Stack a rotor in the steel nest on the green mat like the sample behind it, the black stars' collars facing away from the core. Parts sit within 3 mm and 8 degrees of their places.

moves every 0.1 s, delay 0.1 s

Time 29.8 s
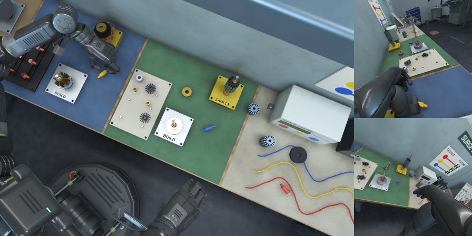C582 R501694226500600500571500570096t515488623i521606624m504606625r487607622l472604602e511683144 L436742331491594467404501529016t517475606i517433607m506457574r490460565l479461559e350715326

L486501507501505500500t500497499i500503499m501500499r500500499l500500499
L492500504t500500501i499498501m500500501r500500501l500500501
L496500502
L499499500
hold
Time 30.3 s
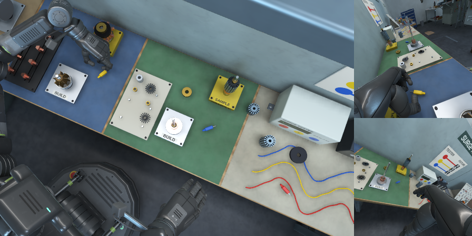C582 R501694226500600500571500570096t515488623i521606624m504606625r487607622l472604602e511683144 L431743334489594468406500534014t517473606i517432608m506457574r490460566l479461560e348716326

hold
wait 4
L501499498500501500500
hold
L500499498
hold
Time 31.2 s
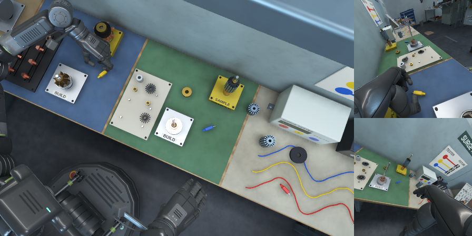C582 R501694226500600500571500570096t515488623i521606624m504606625r487607622l472604602e511683144 L431743334488594468406500535014t517474607i517432608m506457574r490460566l478461560e348716326

hold
hold
L499498499500500501500
hold
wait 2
L501498498500498500500
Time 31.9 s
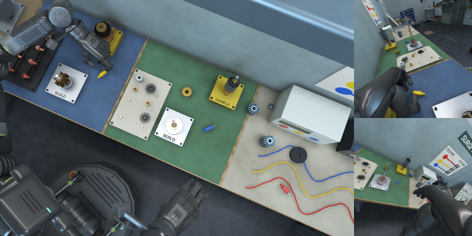C582 R501694226500600500571500570096t515488623i521606624m504606625r487607622l472604602e511683144 L431743333488594468406499535014t517474607i517432608m506457574r490460566l478461560e348715326

L503497497500497500500
L507495495500495500500
L512493492500492500500
L517491489500489499500
L520489486501486499500
